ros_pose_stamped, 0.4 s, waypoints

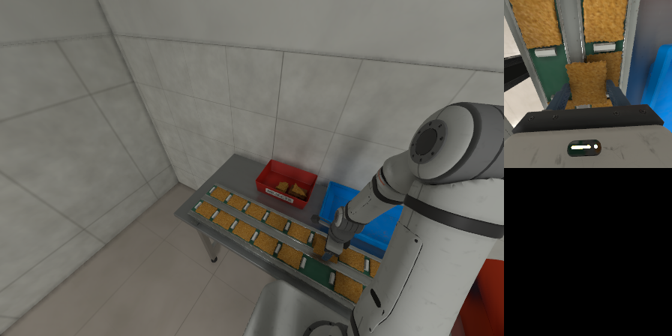R 375 58 92, -1 -1 -100, 100 1 -1, 69. Base. Head 29 44. Camera -4 191 792, 63 36 -69, 49 -87 0
pose: {position: {x: 0.3753, y: 0.0580, z: 0.0923}, orientation: {x: -0.704, y: -0.710, z: 0.005, w: 0.001}}
gripper: {position: 0.0693}
base: {forward: 0.0000, left: 0.0000, turn_left: 0.000}
head: {pan: 0.514, tilt: 0.761}

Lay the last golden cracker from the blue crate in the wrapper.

pose: {position: {x: 0.3731, y: 0.0603, z: 0.0832}, orientation: {x: -0.705, y: -0.709, z: 0.004, w: 0.004}}
gripper: {position: 0.0671}
base: {forward: -0.0002, left: 0.0001, turn_left: -0.001}
